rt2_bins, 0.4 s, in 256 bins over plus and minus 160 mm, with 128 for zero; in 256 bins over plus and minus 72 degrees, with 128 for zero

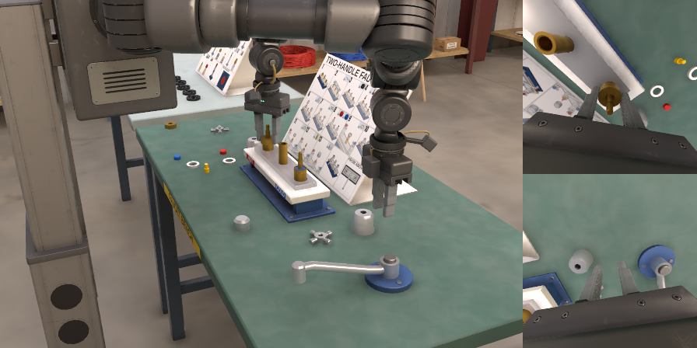R 514 -269 952, 0 0 -100, 1 -100 0, 29. L 432 163 964, 0 0 -100, -59 81 0, 37. Base. Camera -69 -1150 1505, 31 85 -42, 94 -35 -2

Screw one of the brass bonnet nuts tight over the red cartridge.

0 128 128 128 128 128 128 189 128 128 128 128 128 128 134 128 128 128
